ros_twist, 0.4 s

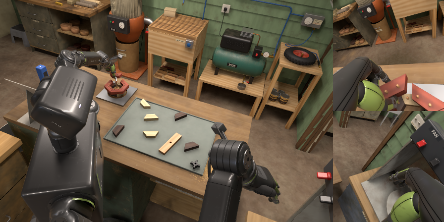R 490 -198 430, 0 0 -100, 100 0 0, 96, tips 15 -12 123, 21 106 124, 4 106 125, -13 107 122, -28 104 102. L 154 864 110, 22 -1 -97, -5 -100 0, 14, tips 15 -26 124, 15 -66 125, 6 -45 63, -10 -43 56, -22 -41 51. Base. Camera 185 -458 991, 18 72 -67, 98 -19 7

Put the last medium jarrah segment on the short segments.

right_twist: {linear: {x: 0.000, y: -0.001, z: 0.000}, angular: {x: 0.00, y: 0.00, z: 0.00}}
right_gripper: {position: 0.096}
right_thumb: {thumb_x: 0.000, thumb_y: 0.000, thumb_z: 0.000}
right_index: {index_x: 0.000, index_y: 0.000, index_z: 0.000}
right_middle: {middle_x: 0.000, middle_y: 0.000, middle_z: 0.000}
right_ring: {ring_x: 0.000, ring_y: 0.000, ring_z: 0.000}
right_little: {little_x: 0.000, little_y: 0.000, little_z: 0.000}
left_twist: {linear: {x: -0.001, y: -0.001, z: -0.019}, angular: {x: 0.00, y: 0.00, z: 0.00}}
left_gripper: {position: 0.000}
left_thumb: {thumb_x: 0.000, thumb_y: 0.000, thumb_z: 0.000}
left_index: {index_x: 0.000, index_y: 0.000, index_z: 0.000}
left_middle: {middle_x: 0.000, middle_y: 0.000, middle_z: 0.000}
left_ring: {ring_x: 0.000, ring_y: 0.000, ring_z: 0.000}
left_little: {little_x: 0.000, little_y: 0.000, little_z: 0.000}
cmd_vel: {linear: {x: 0.000, y: 0.000}, angular: {z: 0.000}}
